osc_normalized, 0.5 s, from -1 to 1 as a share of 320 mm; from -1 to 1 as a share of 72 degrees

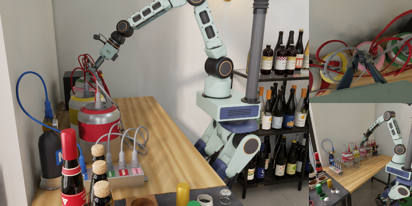R 655 -89 265, 64 -4 -77, -7 -100 0, 16. Base. Camera 671 1325 551, -22 -93 -29, -97 23 0

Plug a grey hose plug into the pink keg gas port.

[-0.006, -0.002, -0.055, 0.002, 0.024, -0.001, 1.00, 0.000, 0.000, 0.000]
